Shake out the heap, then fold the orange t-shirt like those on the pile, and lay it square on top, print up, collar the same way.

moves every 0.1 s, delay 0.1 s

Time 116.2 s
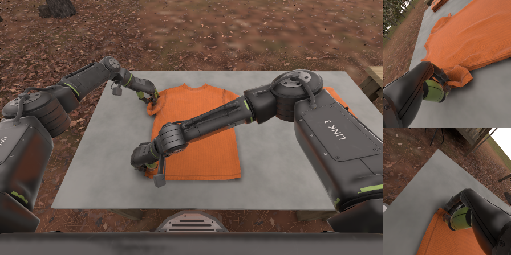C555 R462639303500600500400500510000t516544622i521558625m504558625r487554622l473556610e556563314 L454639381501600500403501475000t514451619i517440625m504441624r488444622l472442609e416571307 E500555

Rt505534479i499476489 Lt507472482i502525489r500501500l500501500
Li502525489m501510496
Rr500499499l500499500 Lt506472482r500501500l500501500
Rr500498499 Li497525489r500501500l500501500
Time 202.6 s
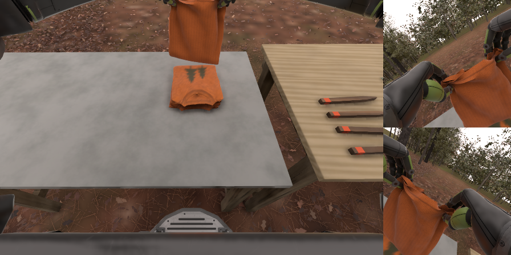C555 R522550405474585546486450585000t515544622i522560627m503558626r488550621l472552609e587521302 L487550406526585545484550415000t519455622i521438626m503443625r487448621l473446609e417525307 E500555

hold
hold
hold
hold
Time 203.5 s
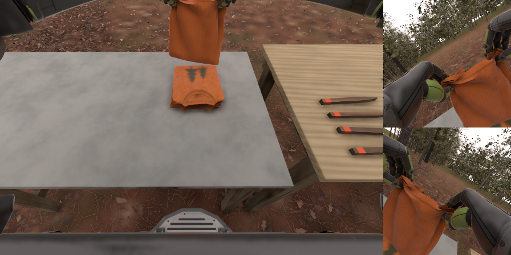C555 R522550405474585546486450585000t515544622i522560627m503558626r488550621l472552609e588522302 L487550405526585545484550415000t519455622i521438626m503443625r487448621l473446609e418525307 E500555

E500447
E500453
hold
hold
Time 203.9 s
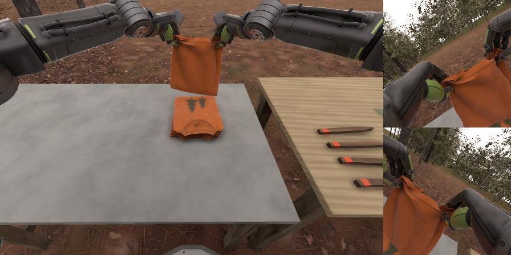C544 R522554403474585546486450585000t515544622i522560627m503558626r488550621l472552609e587525300 L487553403526585545484550415000t519455622i521438626m503443625r487448621l473446609e418529304 E500543

hold
hold
hold
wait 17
R500499501501500500500 L500499501501500500500
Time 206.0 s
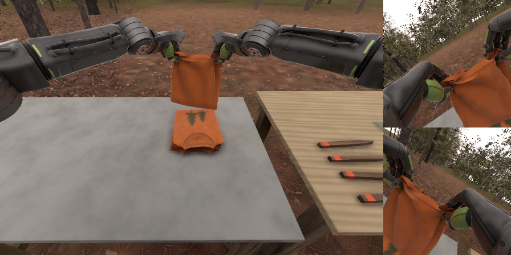C542 R522554402474585546486450585000t515544622i522560627m503558626r488550621l472552609e587526300 L487554402526585545484550415000t519455622i521438626m503443625r487448621l473446609e418530304 E500542

R501500505502500500500 L500500505502500500500
R502502510503500500500 L501502510503500499500
R502504514504499500500 L502503514504499499500
R502504517505499501500 L501504516505499499500
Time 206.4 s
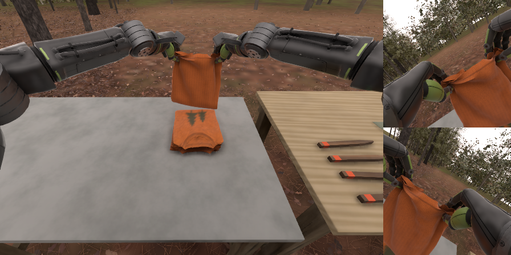C542 R523555407474583549486447583000t515544622i522560627m503558626r488550621l472552609e586528302 L487555407526583549485553417000t519455622i521438626m503443625r487448621l473446609e420532305 E500542

R502504519505500501500 L501504517506500499500
R502504518505500501500 L500504517506500499500
R500505516505500501500 L500505516505499499500
R501505515506500500500 L500506514505499499500
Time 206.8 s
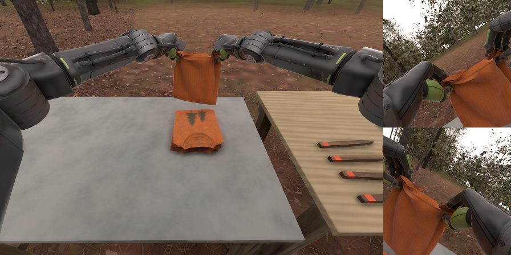C542 R523558415472579554486441579000t515544622i522560627m503558626r488550621l472552609e582534305 L488558415527579555486559421000t519455622i521438626m503443625r487448621l473446609e425537308 E500542

R500506514505500500500 L500506513505500499500
R500508513505500501500 L499508513505500499500
R499509512505500501500 L499508513505500499500
R500509510504500501500 L500509510504500500500
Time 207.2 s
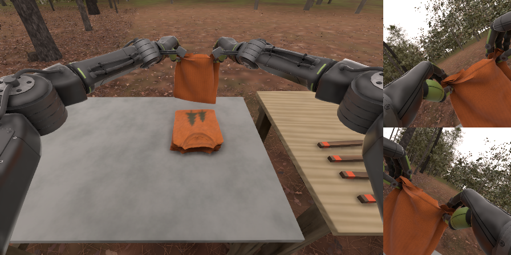C542 R523562422472575560486435575000t515544622i522560627m503558626r488550621l472552609e577540308 L488561422528575560487565425000t519455622i521438626m503443625r487448621l473446609e430543310 E500542

R500508506503500501500 L500509506503500500500
R500508501502500500500 L500508501
R500508499502500500500 L499508499502499499500
R500508498 L499508498
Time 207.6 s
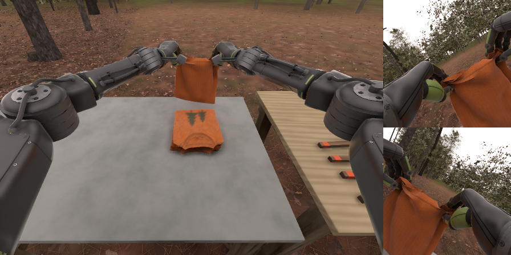C542 R523565424471573562486433573000t515544622i522560627m503558626r488550621l472552609e576545309 L488565424528573563488567427000t519455622i521438626m503443625r487448621l473446609e431547311 E500542

R500508498501500501500 L499510498501500500500
R500507498 L500507498
R500506497501500500500 L500506497
R499504493 L500504494
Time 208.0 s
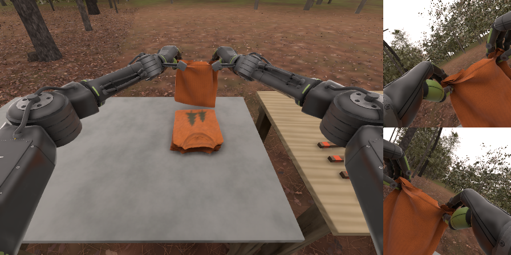C542 R523569424471572563487432572000t515544622i522560627m503558626r488550621l472552609e577550309 L488569424528572563488568428000t519455622i521438626m503443625r487448621l473446609e430551311 E500542

R499503489 L500503489
R500502483 L500502483e485504497
R500501478 L500501478
R500501476e520505493 L500501476
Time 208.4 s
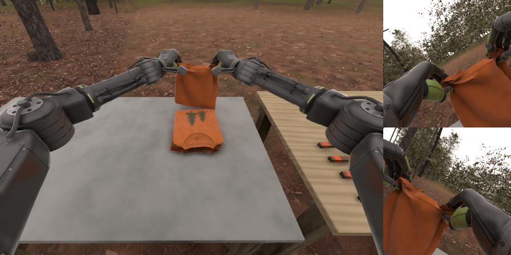C542 R523571418471572563487432572000t515544622i522560627m503558626r488550621l472552609e585554306 L488570418528572563488568428000t519455622i521438626m503443625r487448621l473446609e423553309 E500542

R499502476 L500502476
R499501478t502516493i498481493m501491496 L500503478
R500502479t502514494i498482493m501492496 L500503480
R500504480 L501504481
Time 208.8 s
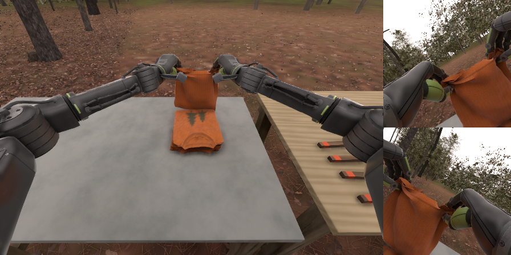C542 R523571409471572563487432572000t515544622i521560627m503558626r488550621l472552609e592557303 L488572409528572564488568428000t519455622i521438626m503443625r487448621l473446609e416556307 E500542

R500505480 L501504481
R499504481 L500504481
R500505481 L500505481e490504495
R500506482 L500506482e492503496
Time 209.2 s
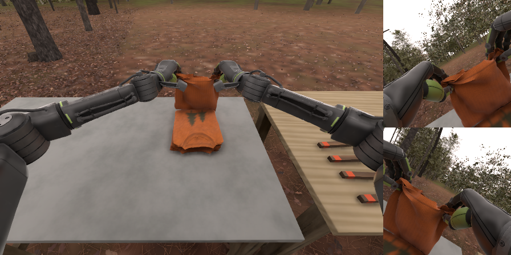C542 R523574401471572563487432572000t515544622i521560627m503558626r488550621l472552609e597560300 L488574401528572564488568428000t519455622i521438626m503443625r487448621l473446609e411559304 E500542

R500508482 L500508482
R499509483 L499510483
R499511483 L500511484
R500510484 L500511484
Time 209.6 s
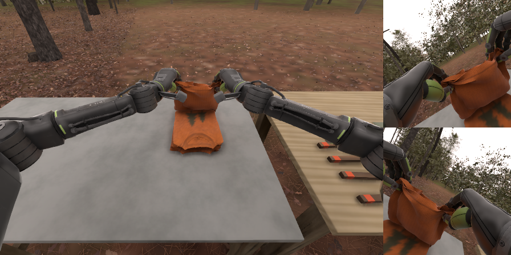C542 R523579394471572563487432572000t515544622i521560627m503558626r488550621l472552609e601564297 L488579394528572564488568428000t519455622i521438626m503443625r487448621l473446609e407563302 E500542

R500511484 L500512484
R499512484 L501512483
R500513483e506507494 L500513483
R500514483 L500514483e493506495
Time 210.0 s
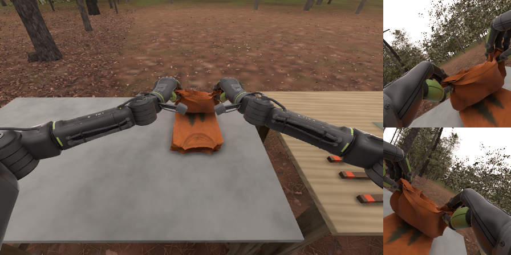C542 R524584387471572563487432572000t515544622i521560627m503558626r488550621l472552609e604568294 L488584387528572564488568428000t519455622i521438626m503443625r487448621l473446609e404567300 E500542

R499514484 L500513484e495506496
R500511487 L500510488
R500506491 L500507491
R499503495 L500503495
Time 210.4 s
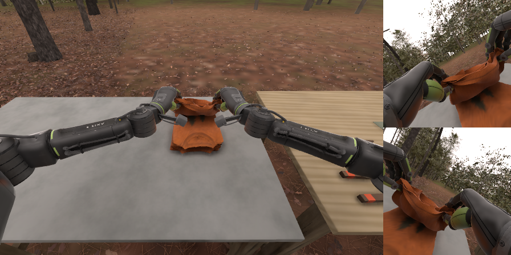C542 R523589382471572563487431572000t515544622i521560627m503558626r488550621l472552609e606571292 L488589382528572564488568428000t519455622i521438626m503443625r487448621l473446609e402570298 E500542

hold
hold
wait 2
R500501496 L500501496
R501504493 L500504493
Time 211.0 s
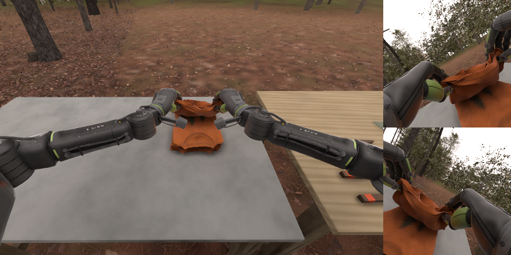C542 R523589382471572563487432572000t515544622i521560627m503558626r488550621l472552609e606572291 L488589381528572563488568428000t519455622i521438626m503443625r487448621l473446609e402570298 E500542

R501508490 L499508490
R501511487 L499510487
R501511486 L498512486
R501511486 L499512486
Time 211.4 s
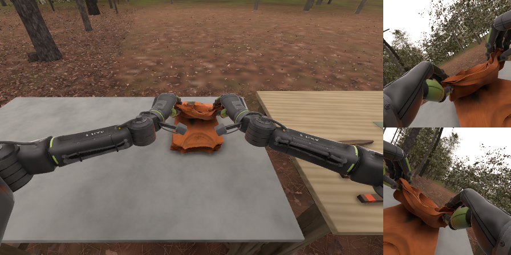C542 R524594377471572563487432572000t515544622i521560627m503558626r488550621l472552609e608575288 L488594377529572563488568428000t519455622i521438626m503443625r487448621l473446609e401574296 E500542

R500511487 L499512487
R501512489 L500512488
R500512489 L499512489
R500511489e502503496 L499511490
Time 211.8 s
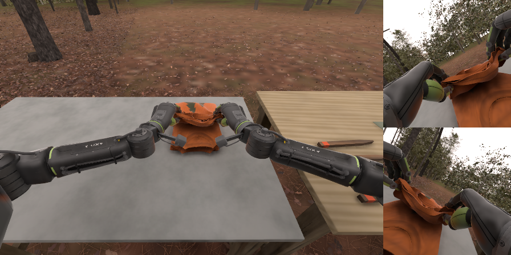C542 R524599372471572563487431572000t515544622i521560627m503558626r488550621l472552609e609579286 L488599372529572564488568428000t519455622i521438626m503443625r487448621l473446609e399578294 E500542

R500508491e501502497 L499509491
R500505494 L500506494
R500504496 L500503496
hold
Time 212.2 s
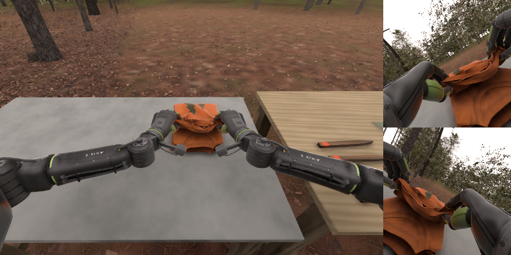C542 R524603369470572563487432572000t515544622i521560627m503558626r488550621l472552609e610580284 L487603369528572564488568428000t519455622i521438626m503443625r487448621l473446609e399580293 E500542

hold
hold
R500499498 L500499498
R500500497 L500500497
R500501495499500499500 L500501494
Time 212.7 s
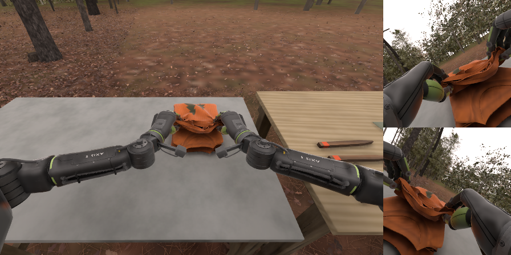C542 R524604369471572563487432572000t515544622i521560627m503558626r488550621l472552609e610581284 L487604369529572564488568428000t519455622i521438626m503443625r487448621l473446609e399580292 E500542

R500502494 L500502492499500501500e498498500
R500503492 L499503492e498497500
R500504491 L499504491499500500500
R500503492 L500504491
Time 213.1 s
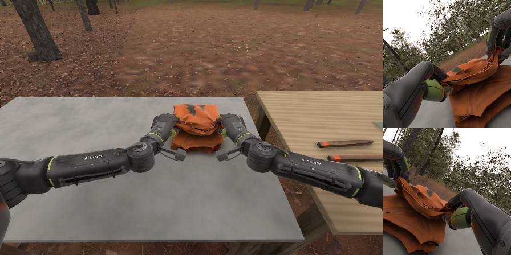C542 R524605366471573563486432572000t515544622i521560627m503558626r488550621l472552609e611581283 L487605365528573563488567427000t519455622i521438626m503443625r487448621l473446609e398580292 E500542

R500503493499500500500 L500503492
R499502495 L500502494
R499501496 L500501496
hold
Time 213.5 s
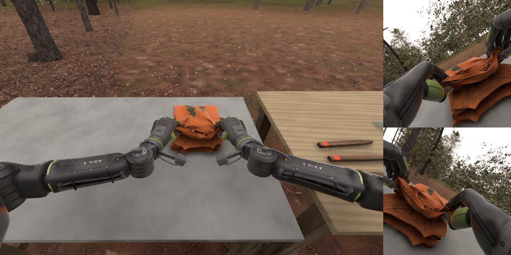C542 R524607364471573562487433573000t515544622i521560627m503558626r488550621l472552609e611582282 L487607363528573562488567427000t519455622i521438626m503443625r487448621l473446609e398581291 E500542

hold
hold
L500499499499500500500i499516495
R500499499499500500500t501508497i499487495m501495497r500503501l500503500 Lt498492497i499512496m501503498r500498500l499498500
R500499498498500500500t501497500i500494497m501499498r500508501l500506500 L500498498499500500500t497503501i499506498m501499500r500494500l499494500
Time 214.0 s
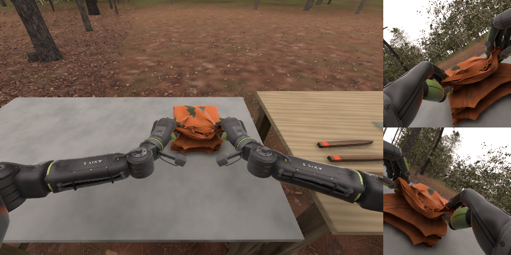C542 R524607364471573561487433573000t515544622i521560627m503558626r488550621l472552609e611582282 L487607363528573562488567426000t519456622i522438627m504443625r487447621l473446609e398581291 E500542

R500499498498500500500t500489502i500500498m501503499r500511500l500510500 L499498498498500501500t496512502i499500499m500495500r500490500l498490500
R500498498498500499500t500486502i500504499m501506500l500511500 L499498499497500501500t496514502i500497499m500493500r500490500l500491500
R500498498497500499500t500489501i500506499m500507500r500507500l501508500 L500498499497500500500t497512501r500494500l501494500
R500498498497500499500t500490501i500507500m500507501r500508500l500508500 L500498498497500500500t499509501i500494500m500494500r500494500l501493500
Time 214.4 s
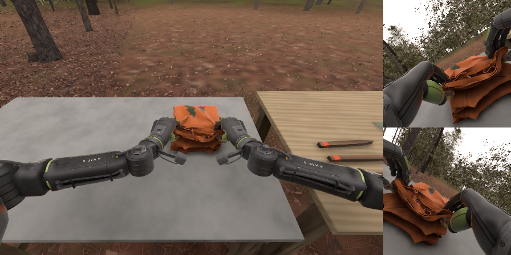C542 R524607363472576559486436576018t515530624i521563625m504563625r488562622l472564609e611580283 L487607363528576559487564424018t515470624i521437625m504436625r487436621l472435609e397580292 E500542

R500498497497500500500t500495500i500505500m500505500l500506500 L500498498497500501500t500505500r500495500
R500498497496500500500t500495500i500505500m500505500r500507500l500507500 L500498498496500501500t500504500i500494500m500495500r500494500l500493500
R500498497496500499500i500504500 L500499498496500500500t500503500m500496500
R499498497496500499500t500498500 L500498498496500500500t500502500
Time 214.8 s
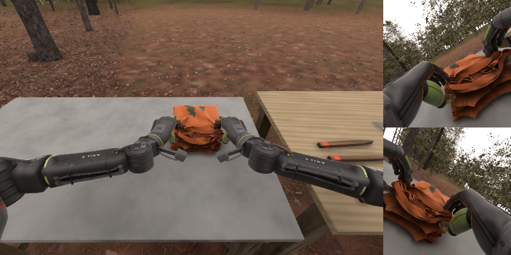C542 R524607362472579554486441579031t515524624i521569625m504570625r488570622l472572609e611578284 L487607362527579555487559421030t515476625i521430625m504431625r487430621l472428609e397578293 E500542

R499498496495500499500m500501500 L500498497495500501500r500499500
R499498496494500499500 L500498496495500501500
R500499496494500499500m500501500r500501500l500501500 L500499496494500501500t500501500i500499500m500499500r500499500l500499500
R500499495494500498500 L500498495493500501500
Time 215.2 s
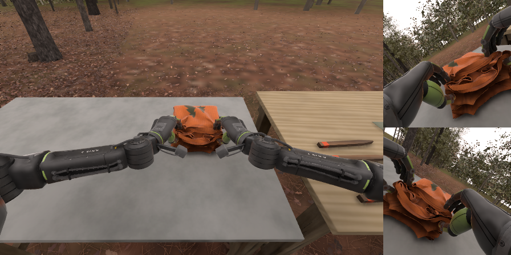C542 R524607361473584547485448584033t515523624i521571625m504571625r488571622l473573609e612575285 L487607361526584548486552416032t515477625i521429625m504429625r487429621l472427609e398575294 E500542

R500499494493500498500t500499500i500501500 L500498494493500501500
R500498494493500499500e500488505 L500498494493500501500e501488504
R500498494493500499500l500501500 L500498494493500502500t500501500r500499500
R500498494493500499500 L500499493493500502500
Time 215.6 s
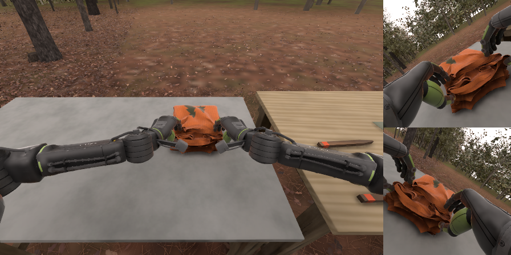C542 R524607358475589538484457589035t515522624i521572625m504571625r488572622l472574609e612571286 L487606358524589539485543411034t515477625i521429625m504429625r487428621l472426609e398571295 E500542

R499498493494500499500 L500499493494500501500
R499499493494500499500 L500499494494500501500
R499499493494500499500 L500499493494500501500
R500499494495500499500 L500499493495500500500
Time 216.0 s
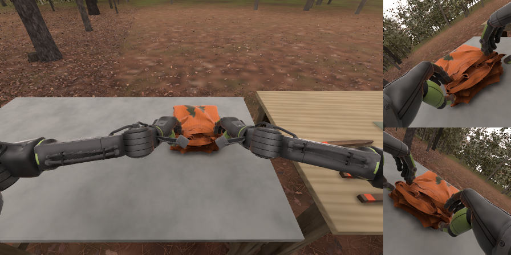C542 R524607355476592530483466593035t515522624i521572625m504571625r488572622l472575609e611568287 L487607355522593530484534407034t514478625i521429625m504429625r487428621l472426609e398568296 E500542

R500499493495500499500 L500499493495500500500
R500500492495500499500 L500499493495500501500
R500499492495500499500 L500499492495500501500
R500499493495500499500 L500499492495500501500
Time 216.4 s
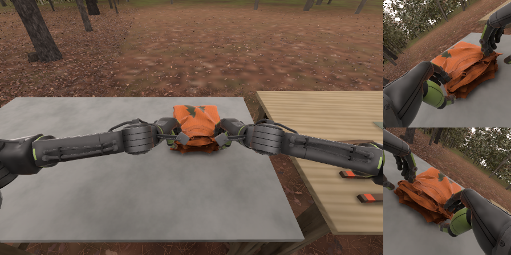C542 R524607352478595523483473595035t515522624i521572625m504572625r488572622l472575609e611566288 L487607352522595523484527405034t514478625i521429625m504429625r487428621l472426609e398567296 E500542

R499499492496500499500 L500499492496500501500
R499500492496500499500 L500499492496500501500
R500499491496500499500 L500499491496500501500
R500499491496500499500 L500499491496500500500
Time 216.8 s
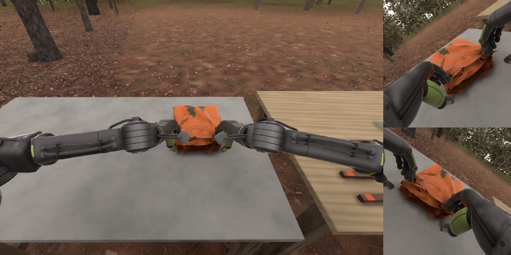C542 R524607349479596517483480596035t515522624i521572625m504572625r488572622l472575609e611565288 L487607348520596517484521404034t514478625i521429625m504429625r487427621l472426609e398566297 E500542

R500499492497500499500 L500499492496500500500
R500497492497500499500 L500498492497500501500
R500496491497500499500 L500496490497500501500
R500494490498500500500 L499494490e499493500
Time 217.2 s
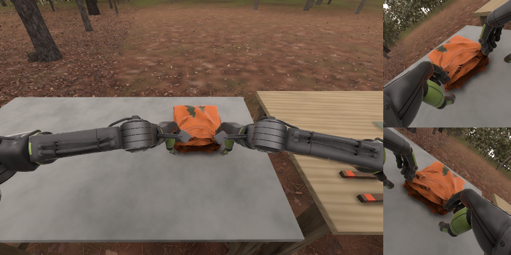C542 R524607345480597512483484597035t515522624i521572625m504572625r488572622l472575609e611564288 L487607345519597512483515403034t514478625i521429625m504429625r487427621l472426609e398565297 E500542

R501492491498500500500 L498492492498500500500
R502489493 L498489493
R503487494 L497487493
R503483494 L496483494
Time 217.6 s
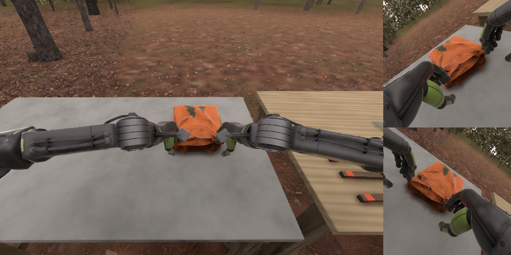C542 R525603342480597510483486597035t515522624i521572625m504572625r488572622l472575609e613562287 L487603342519598511483514402034t514478625i521429625m504429625r487427621l472426609e397562296 E500542

R504480495e504488497 L496480495
R504478495e504486497 L496478495
R504478495 L495477495
R504479496 L495479496
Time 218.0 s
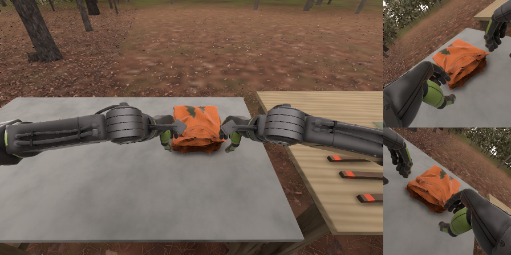C542 R527594340480597510483486597035t515522624i521572625m504572625r488572622l472575609e614557286 L485594340519598511484514402034t514478625i521429625m504429625r487427621l472426609e395557295 E500542

R503481497 L496481497
R502486497 L497486497
R502490498 L498490498
L499495499
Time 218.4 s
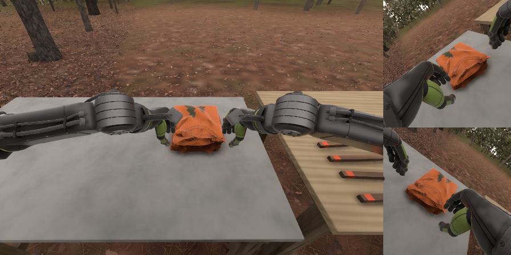C542 R528588339480598510483486597035t515522624i521572625m504572625r488572622l472575609e615554285 L483588339519598511483514402034t514478625i521429625m504429625r487427621l472426609e394554295 E500542

hold
R500499499 L500499499
hold
Rt500497500i500503500m500503500r500503500l500503500 Lt501504500i500496500m500496500r500497500l500496500
L501499500
R501498499t500495500i500505500m500505500r500505500l500505500 L501500501t500505500i500495500m500495500r500495500l500495500
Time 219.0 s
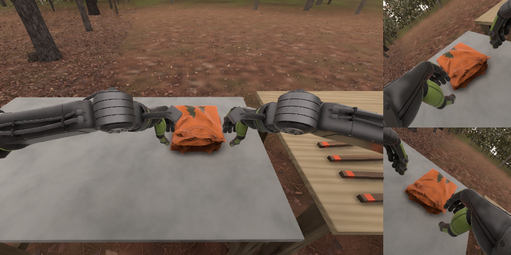C542 R529588339480598510482486597038t515521624i521573625m504573625r488574622l472576609e615554285 L483588339519598510483514402038t515480625i521427625m504426625r487426621l472424609e395554295 E500542

R503498499t500496500m500504500r500504500 L502501502500499500500t500504500i500496500m500496500r500495500l500496500
R505497499t500495500i500505500m500505500r500505500l500505500 L503501503500498501500t500505500i500495500m500495500r500495500l500495500
R506496499t500496500m500504500r500504500 L505501505500497501500t500505500i500495500m500495500r500495500l500495500
R507496499t500495500i500505500m500505500r500505500l500504500 L505502506500497501500t500505500i500496500m500496500l500496500e510497507
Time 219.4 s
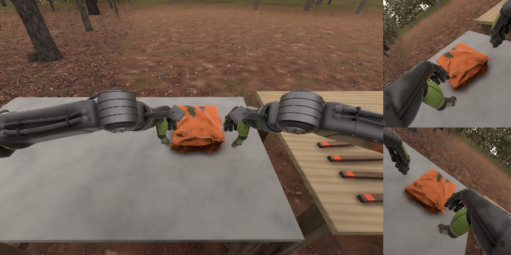C542 R530587339480598510483486598048t515516624i521579625m504579625r487579622l472582609e617554283 L484588341518598511485513402050t515485625i521421626m504421625r487420621l472418609e397554297 E500542

R508496499t500495500i500504500m500504500r500504500l500504500 L506503506500497502500t500506500i500495500m500495500r500495500l501497500e511497508
R509496499t500495500i500505500m500504500r500505500l500504500 L506503507500497502500i500495500m500495500r500495500l500496500e513498508
R510496499t501495500i500504500m500504500r500504500l501501500 L507504508499497502500t500506500i500494500m500494500r500494500l501496500
R510495499t501495500i500505500m500505500r500505500l500503500 L507504508500497501500t500505500i500495500m500495500r501495500
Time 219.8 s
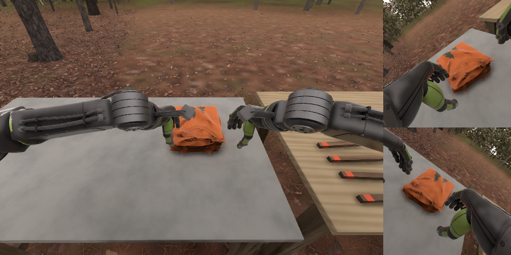C542 R534586339480598510482486597059t514510624i521584625m504584625r487585622l472587609e619553280 L487590344515598511489512401062t515492625i521415626m504415625r487414621l472412609e402553300 E500542

R510494499t500496500i500504500m500505500r500504500l501502500 L507504508500496501500t500507500i500494500m500494500r501494500l500495498
R511495499t500495500i500505500m500505500r500505500l500503499 L507505508500496502500t500506500i500495500m500494500r500494500l500494498
R511495499t500495500i500504500m500504500r500504500l500505498 L507505508500496502500t500506500i500494500m500494500r500494500l499493497
R511494499t500495500i500505500m500505500r500505500l499506498 L506505508500497502500t500506500i500494500m500494500r500494500l499493497
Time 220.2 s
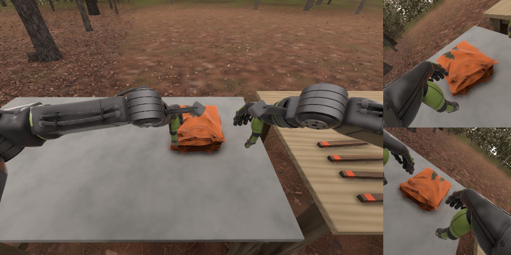C542 R539584339480598510482486597071t515504624i521590625m504590625r487591622l473589609e622553276 L490592348512599511495512401077t515499625i521407626m504407625r488406622l473408608e408554304 E500542

R510494500t500496500i500504500m500504500r500504500l499507497 L505505507500497501500t500506500i500494500m500494500r500495500l499494497
R510495499t500495500i500505500m500505500r500505500l499507497 L505505506500497501500t500506500i500495500m500494500r500494500l500493497
R509495499t500496500i500504500m500504500r500504500l500505498 L504506505500498501500t500505500i500495500m500495500r500495500l500493497
R509495499t500495500i500505500m500505500r500505500l500507497 L503505504500498501500t501505499i500494499m500494500r500493500l499493496
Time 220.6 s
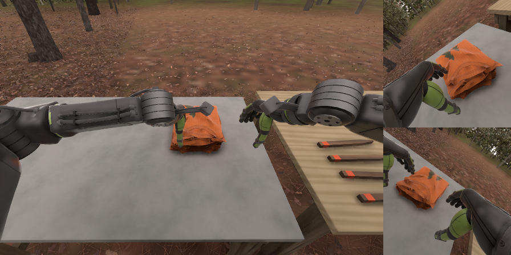C542 R544582339481598510482486597083t515498624i521596625m504596625r487596622l472594607e624552272 L493595351510599511499511401093t515508624i521399626m503399626r488399622l473402606e412555306 E500542

R508496499t500496500i500504500m500504500r500504500 L502505503t501504499m501495500l499495497
R507496499t500495499i500504500m500506500r500505500l500505498 L501505501t500503499
R505496499i500503500r500504500 L500505500500500500500l500499500
R504496499t500495499i500505499m500505500r500505500l499504498 L499506499
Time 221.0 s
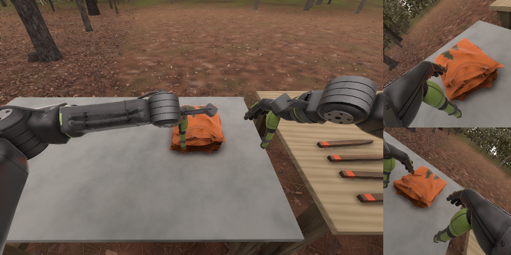C542 R547581339480598510483486598095t515492624i521602625m504602625r487602622l472601604e625552269 L494598353509599511500511401096t515512623i521394624m504394626r487393622l472396602e414556307 E500542

R503497499r500504500 L499506499
L499506499
Rm500501500l500501499 L499506499l500499500
L499506499
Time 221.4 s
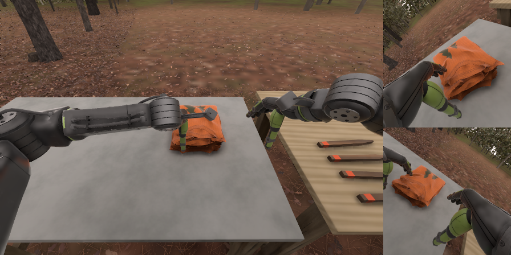C542 R549580339480598510483486597096t515488623i522606624m504606625r487607622l472604602e626552268 L494601353509599511500511401096t515512623i521394624m504394626r487393622l472396602e414558306 E500542

L499506499
L499507499
L499507499
L499506499e500499500
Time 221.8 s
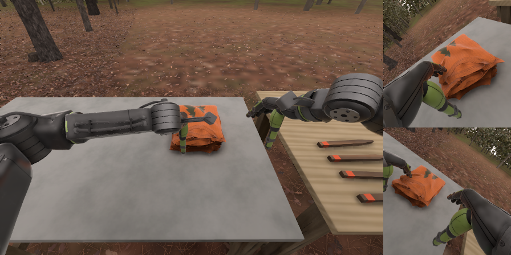C542 R549580339480598510483486598096t515488623i522606624m504606626r487607622l472601604e626552268 L494604353509599511500511401096t515512623i521394624m504394626r487393622l472397603e414560306 E500542

L499506499e500499500
L499505499e501502500
L499504499e501504500
L499502499
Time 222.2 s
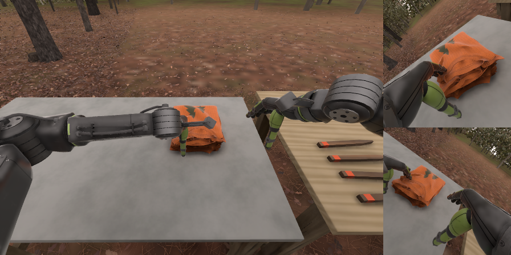C542 R549580339480598510483486598096t515488623i522606624m504606626r487607622l472601604e626552268 L494607353509599511500511401096t515512623i521394624m504394626r487393622l472397603e414561306 E500542

hold
L498500498
L498499496
L498499495
